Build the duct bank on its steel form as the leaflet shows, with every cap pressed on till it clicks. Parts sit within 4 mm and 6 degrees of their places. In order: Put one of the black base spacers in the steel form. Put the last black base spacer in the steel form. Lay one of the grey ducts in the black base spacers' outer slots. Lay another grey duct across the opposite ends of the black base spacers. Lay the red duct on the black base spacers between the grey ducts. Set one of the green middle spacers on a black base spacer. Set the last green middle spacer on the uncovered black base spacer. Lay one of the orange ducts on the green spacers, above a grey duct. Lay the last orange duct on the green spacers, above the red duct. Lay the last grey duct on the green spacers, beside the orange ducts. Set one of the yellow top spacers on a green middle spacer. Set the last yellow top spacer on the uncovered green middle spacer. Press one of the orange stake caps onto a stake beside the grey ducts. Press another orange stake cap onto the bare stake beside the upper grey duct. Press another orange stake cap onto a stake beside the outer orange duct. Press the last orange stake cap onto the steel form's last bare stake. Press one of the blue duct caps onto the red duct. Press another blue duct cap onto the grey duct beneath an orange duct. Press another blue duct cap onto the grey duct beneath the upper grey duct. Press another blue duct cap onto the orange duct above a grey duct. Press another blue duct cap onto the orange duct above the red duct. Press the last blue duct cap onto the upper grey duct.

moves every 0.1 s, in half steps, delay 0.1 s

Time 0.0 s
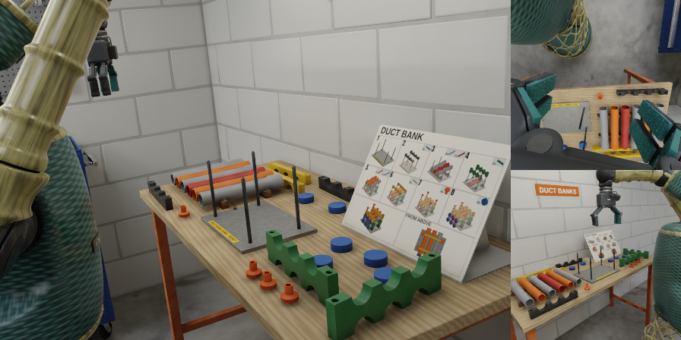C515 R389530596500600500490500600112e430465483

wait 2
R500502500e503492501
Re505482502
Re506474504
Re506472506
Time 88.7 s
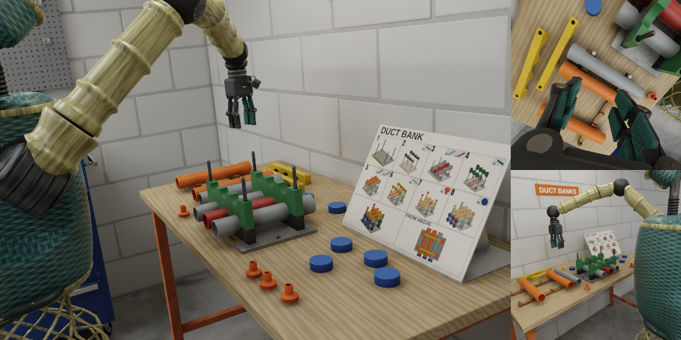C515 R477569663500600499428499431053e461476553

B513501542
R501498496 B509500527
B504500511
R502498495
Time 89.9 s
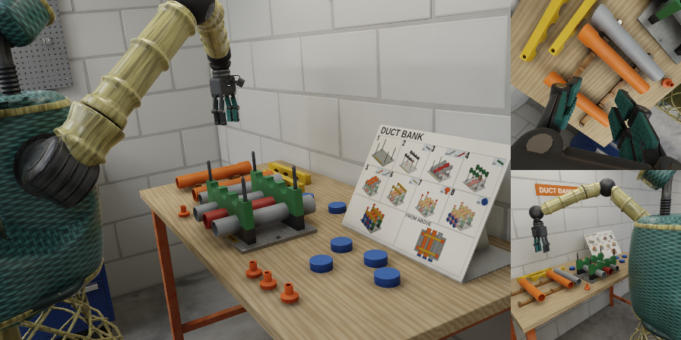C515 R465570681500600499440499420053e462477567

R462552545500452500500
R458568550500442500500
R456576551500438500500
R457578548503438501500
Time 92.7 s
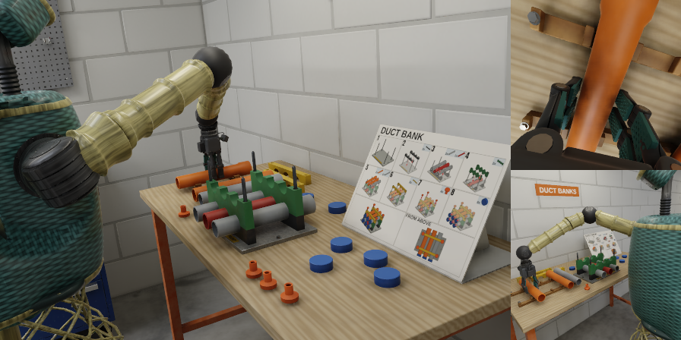C515 R445625704500600500544499410053e467518596

hold
hold
hold
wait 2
R499480498e495484498
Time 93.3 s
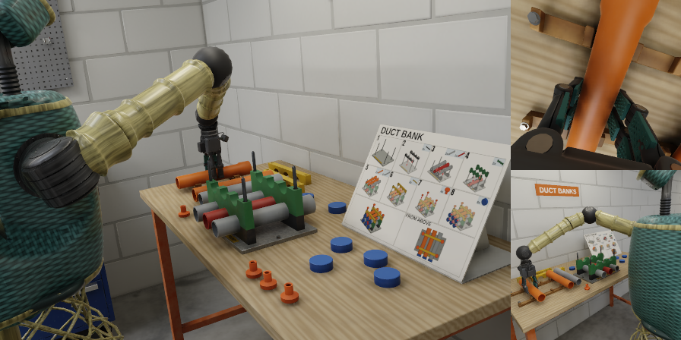C515 R445625704500600500544499410047e467518596

R497460499
R499442503
R500436500
R504444486
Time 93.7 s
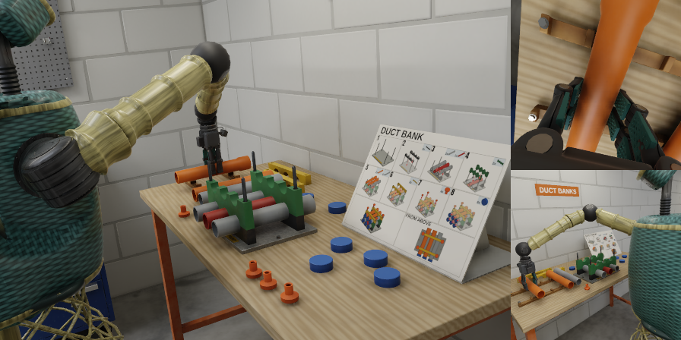C515 R445616705500600500544499410047e466512594

R511452465
R520446434
R528434408
R534428389
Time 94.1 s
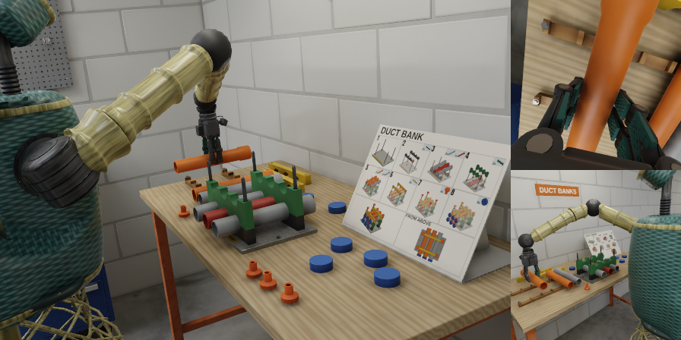C515 R448604694501600500544500410047e472501581

R536430382
R535436380
R535440380e530444384
R536442378
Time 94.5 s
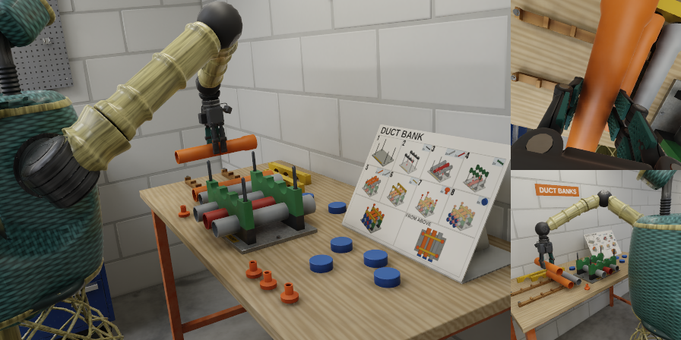C515 R456590669501600500544500410047e480487555

R536444378
R538446377
R538450375
R537458373
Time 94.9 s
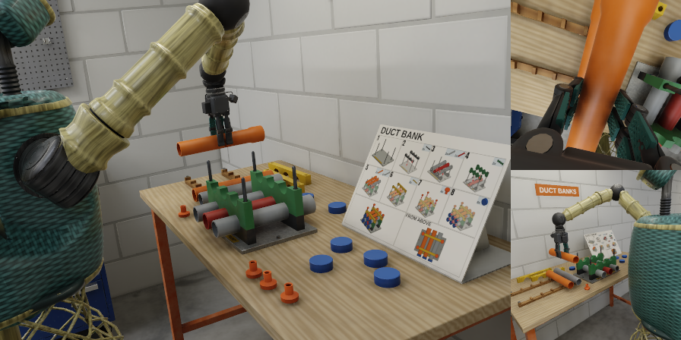C515 R464578642500600500544500410047e485479526

R538464371
R540478374
R537494380
R530510401
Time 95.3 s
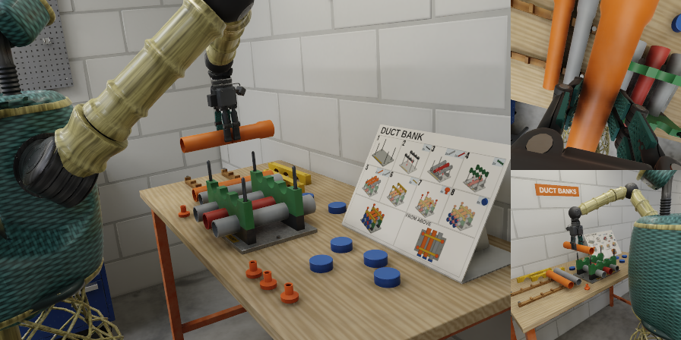C515 R472572614500600500544500410047e488480496

R522522427
R514524455
R508518474
R502508489
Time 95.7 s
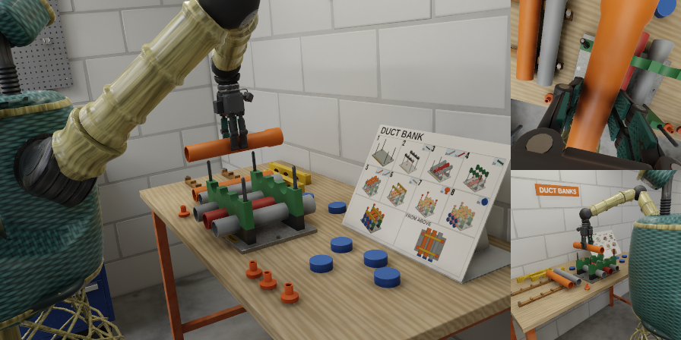C515 R477576600500600500544500410047e490483485

hold
hold
hold
hold
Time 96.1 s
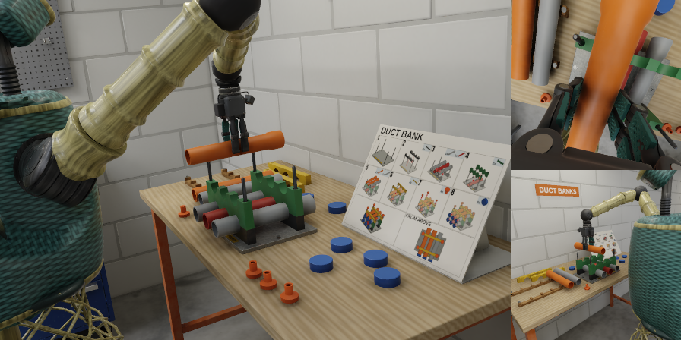C515 R477577599500600499544499410047e490483485

hold
R499498503
hold
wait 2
R500514500
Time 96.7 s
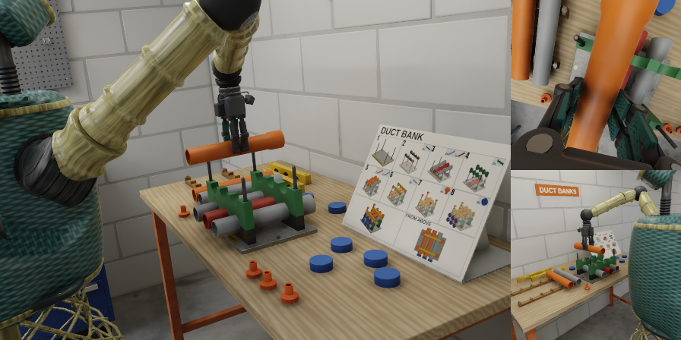C515 R477577599500600499544499410047e490483485

R500534500
R500558500
R500570500
R500564500e518524517
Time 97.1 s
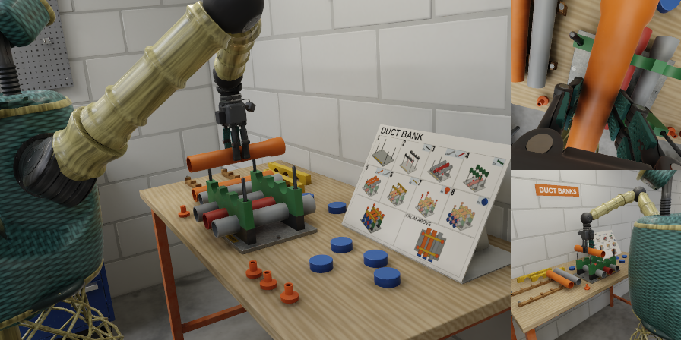C515 R477587599500600499544499410047e493486489

R497552499e517522513
R497538499
R498532501
R500524500
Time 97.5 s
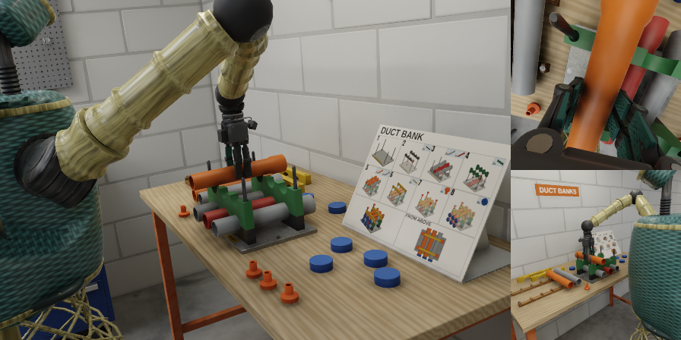C515 R477598599500600499544499410047e496490492

R500518500
R498510501
R498504501500500500510
hold
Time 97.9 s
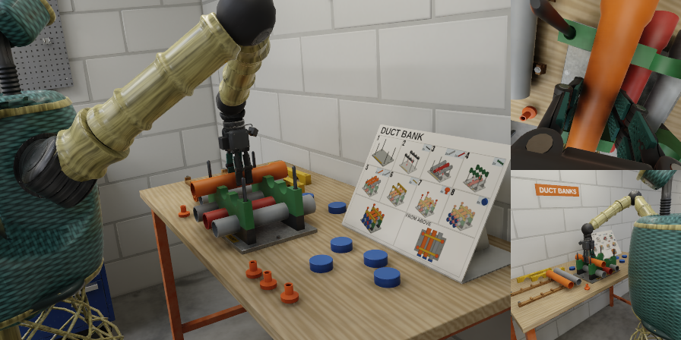C515 R477602599500600500544500410047e496491493

hold
R500498500
hold
hold
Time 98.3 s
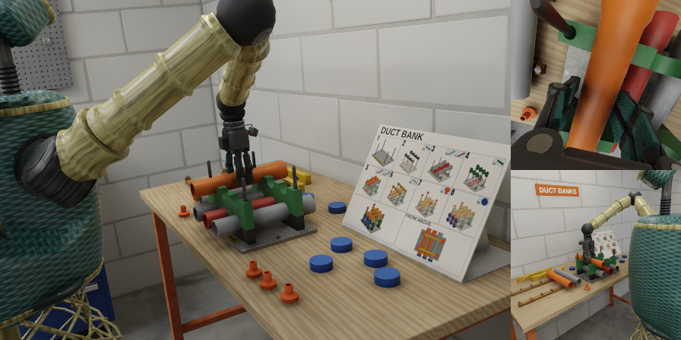C515 R477602599500600500544500410058e496491493

hold
R498480501
R498458501
R499442498
R500438500
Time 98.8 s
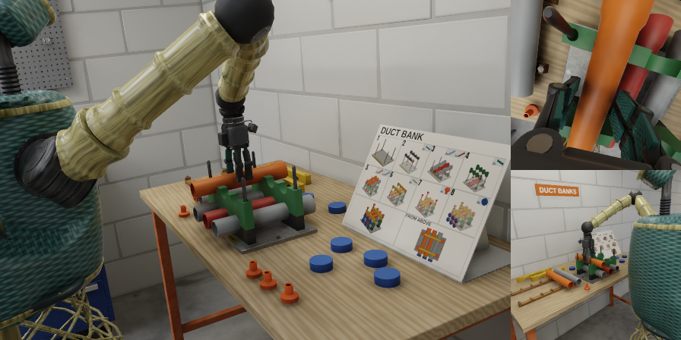C515 R477596599500600500544500410058e494488490

R498436513
R493436536500500500496
R485444575
R482458608
